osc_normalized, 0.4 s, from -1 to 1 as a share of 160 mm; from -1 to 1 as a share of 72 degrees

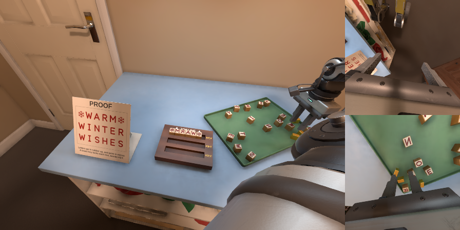R 139 -651 70, 1 1 -100, 86 -50 0, 32. L 283 189 277, 0 0 -100, 0 100 0, 110. Base. Head -37 43. Camera 106 -50 474, 58 -44 -68, -61 -79 0

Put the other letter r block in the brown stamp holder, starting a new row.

[-0.219, -0.333, -0.038, -0.003, 0.003, 0.047, 0.42, 0.000, 0.000, 0.000, 0.000, 0.000, 0.000, -1.00, 0.000, 0.000, 0.000, 0.000, 0.000]
